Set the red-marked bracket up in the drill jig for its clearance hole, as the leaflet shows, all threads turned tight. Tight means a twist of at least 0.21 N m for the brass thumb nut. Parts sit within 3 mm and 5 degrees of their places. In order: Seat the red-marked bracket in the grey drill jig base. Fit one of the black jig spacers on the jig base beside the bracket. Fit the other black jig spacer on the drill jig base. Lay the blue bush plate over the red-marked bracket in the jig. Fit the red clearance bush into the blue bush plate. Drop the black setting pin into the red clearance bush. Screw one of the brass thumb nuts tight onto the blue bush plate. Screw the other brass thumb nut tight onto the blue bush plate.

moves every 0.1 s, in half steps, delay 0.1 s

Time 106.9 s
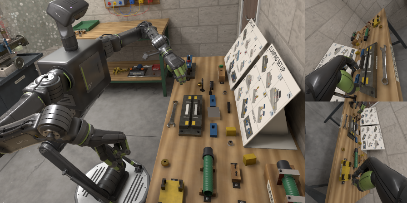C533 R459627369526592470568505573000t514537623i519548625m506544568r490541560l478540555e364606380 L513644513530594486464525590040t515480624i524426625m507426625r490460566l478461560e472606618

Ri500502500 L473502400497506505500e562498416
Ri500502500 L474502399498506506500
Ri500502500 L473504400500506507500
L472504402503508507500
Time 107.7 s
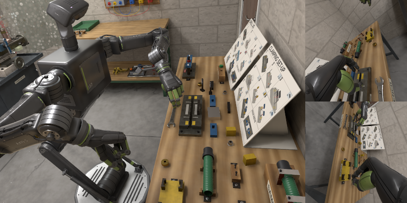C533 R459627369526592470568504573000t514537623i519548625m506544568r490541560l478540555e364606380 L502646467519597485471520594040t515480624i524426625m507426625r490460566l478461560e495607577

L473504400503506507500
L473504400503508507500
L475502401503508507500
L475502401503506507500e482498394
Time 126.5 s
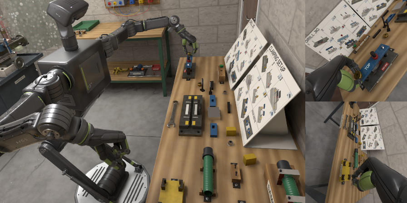C533 R459627369526592470568505573000t514537623i519548625m506544568r490541560l478540555e364605380 L539651621499600499422500563022t516471624i524434625m506434625r490459557l478459552e450606633

L500498496498554499500t500502500i500498500m500498500
L499494497
Li500500499
Lt499498499i500501500
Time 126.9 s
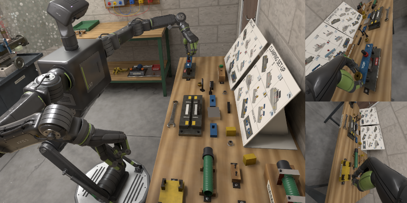C533 R459627369526592470568505573000t514537623i519548625m506544568r490541560l478540555e364606380 L539651620499600499446501584028t517475625i524432625m506432625r490459558l478460553e457605630

L497498501500492500500
L500500500502456501500t499497499
L499500502502422501500
L496496500501412498500
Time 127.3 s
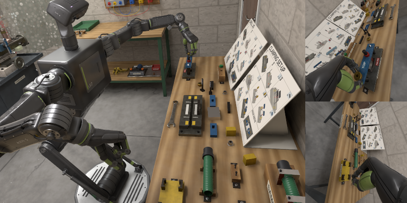C533 R459627369526592470568505573000t514537623i519548625m506544568r490541560l478540555e364606380 L539652620499600500435500576027t516475624i524433625m506432625r490459558l478460553e453605632

L497496498501414498500
L499498497500416500500
L500500500500414500500e482506505
L500498500500416500500
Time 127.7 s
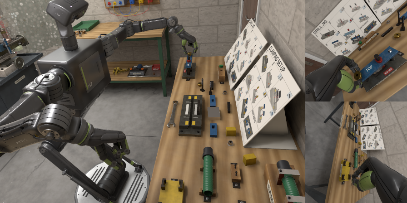C533 R459627369526592470568505573000t514537623i519548625m506544568r490541560l478540555e364606380 L539651620499600500402500522026t515473624i524433625m506432625r490459558l478460553e442607637

L500498500500412500500t501498500
L500498500502404501500
L500498500502398501500t500499500i499501500m500501500r500501508l501500506
L500500500503394499500t501491498i498506499m500506498r500501506l501500505
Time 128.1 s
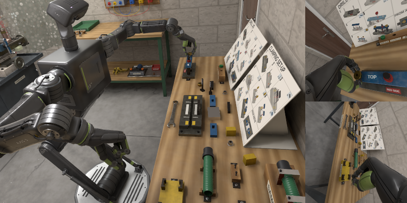C533 R459627369526592470568505573000t514537623i519548625m506544568r490541560l478540555e365606380 L539651620500600499410499457026t515473624i525433625m506432625r490459558l478460553e444607636

L500500500503432499500t501483495i498510497m500510496r500500501l500499501e547492478
Ri500502500 L499500502500516500500t502480494i499510497m499510496l500500498
L498500503499580502500t503482495m499509497l501500498
L496498502499600502500t503481494r500500497l501499498e442510525
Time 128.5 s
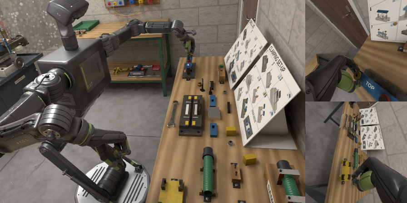C533 R459627369526592470568505573000t514537623i519548625m506544568r490541560l478540555e364605380 L539651620501600500432500427022t514472623i523435625m506434624r490459562l478460556e451605633

Re502502501 L499498502499600502500t502480494i498509498l501499498
Re500496500 L500498500498592499500i498510497m500509497r500500497l500500498e472510511
L500498500498586499500t501481494r500499497l500500498
L500498500498584499500
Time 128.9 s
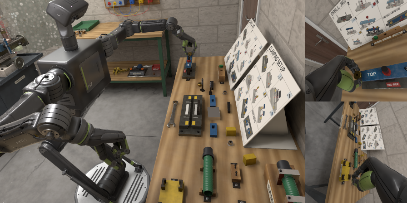C533 R459627369526592470568505573000t514537623i519548625m506544568r490541560l478540555e364605380 L539651620499600500400499490022t516471624i523434625m505434624r491459559l479460554e441607637

L500498500498584499500
L500498500498586499500t500485496i499508498m500506498l500499499
L501498498500590500500t500495499i500503500m500502500l500499500
L501498498500592500500t500501500i500499500m500499500r500500501l500500501
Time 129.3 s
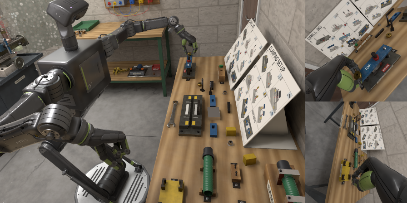C533 R459627369526592470568505573000t514537623i519548625m506544568r490541560l478540555e364605380 L539651620499600500418500557022t516471624i524434625m505434625r491459557l479459552e449606634

L501498498498538499500t500502500i500498500m500498500l500501501
L499498497500462500500
L496498500503420499500m500499500
L496496500501414498500
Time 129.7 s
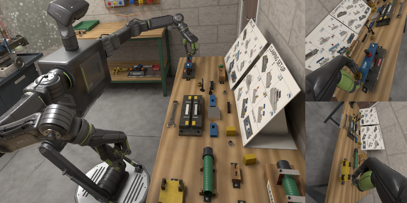C533 R459627369526592470568505573000t514537623i519548625m506544568r490541560l478540555e364605380 L539652620498600500422499563027t516475624i524433625m505432625r491459558l478460553e447606635

L498498499501416498500t500498500
L499498497500416500500
L501498498500416500500
L500498500501412498500
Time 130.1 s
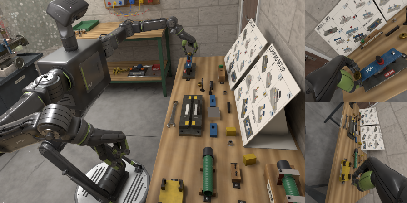C533 R459627369526592470568505573000t514537623i519548625m506544568r490541560l478540555e364605380 L539651620499600500401499513027t516474624i524432625m505432625r491459558l478460553e441607637

L500500500501406498500
L500498500500402500500t499498500i500503500m501503500r499501508l501501507
L500498500500396500500t500493498i500504499m501503499r499501507l501501506
Re500502500 L500498500502406501500t501484496i499507498m500507498r500500503l500500502e565490468
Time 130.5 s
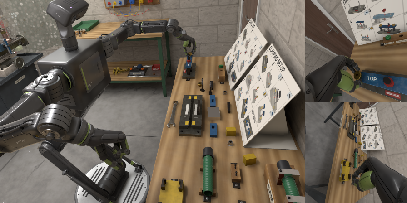C533 R459627369526592470568505573000t514537623i519548625m506544568r490541560l478540555e364605380 L539651620500600499415500448026t515473624i524432625m506432625r490459560l479460554e446606635

L500500500502480501500t503478493i498510497m500510496r500500497l500500497
L499498502500562500500r500500497
L496498502499596502500t504479493m500510496r500500497l501499498
L498498503499600502500r500500497l501499498
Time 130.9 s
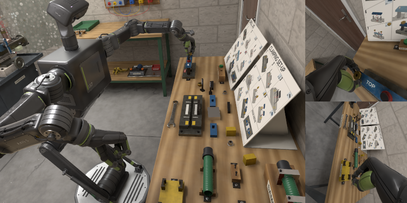C533 R459627369526592470568505573000t514537623i519548625m506544568r490541560l478540555e364606380 L539651620500600499424500435022t515471624i523435625m506434624r490460561l479461556e448606634

L499498502498594499500i499510497l501499498e465508514
L500498500498588499500r500499497l500500498
L500498500498586499500
L501498498498584499500m500509497l500499498
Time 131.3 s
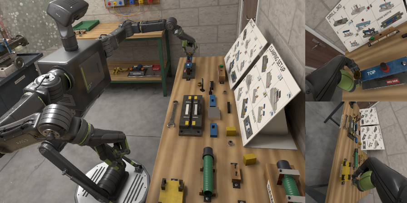C533 R459627369526592470568505573000t514537623i519548625m506544568r490541560l478540555e365606380 L539651620499600499400499507021t517471624i524434625m506434624r490459558l479460553e441607637

L501498498498584499500t501480494
L501498498500588500500t500490498i499504499m500504499l500500499
L501498498500594500500t500501500i500499500m500499500l500501501
L499496497498566499500t500502500i500498500m500498500r500500501e553490472
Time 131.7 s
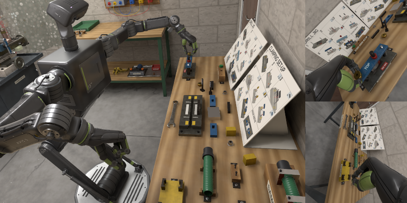C533 R459627369526592470568505573000t514537623i519548625m506544568r490541560l478540555e365606380 L539651621499600500419499559022t517471624i524434625m506434625r490459557l479459551e447607634

L499498497500492500500i500498500m500498500
L498500499503432499500i500499500
L496498500501414498500m500501500e438512527
Re502502501 L496496500501416498500t500498499m500501500
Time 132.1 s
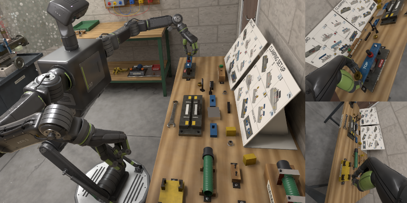C533 R459627369526592470568505573000t514537623i519548625m506544568r490541560l478540555e364605380 L539652620499600500421499561028t517475624i524432625m506432625r490459558l478460552e448606634

Re500496500 L498496499500416500500t500498499e469510511
L501498498500414500500
L500500500500414500500
L498498499500410500500
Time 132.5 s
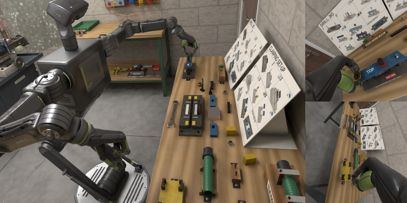C533 R459627369526591469568505573000t514537623i519548625m506544568r490541560l478540555e364605380 L539651620500600499400500503026t516474624i524432625m506433625r490459558l478460552e441608637

L498498499500404500500t499502501i500499501m501499501r500501502l500500502
L500498500503398499500t499498500i500501500m501501500r500501508l501501507
L500500500502394501500t500489498i499505499m500506498r500500505l501501505
L500500500502448501500t501481494i499509497m499510496r499499500l501500500
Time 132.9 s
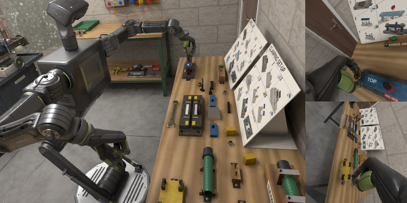C533 R459627369526592470568505573000t514537623i519548625m506544568r490541560l478540555e364605380 L539651620501600499422500437028t515474624i524432625m506432626r490460561l479460555e448606634

L500500500502534501500t502481494i499509497m499510496r500500497
L498498503499588502500t503480494i499510498m500511497r500500497
L498498503497602501500i499509498r500500497l500500498
L499498502498598499500m500510497l500500498
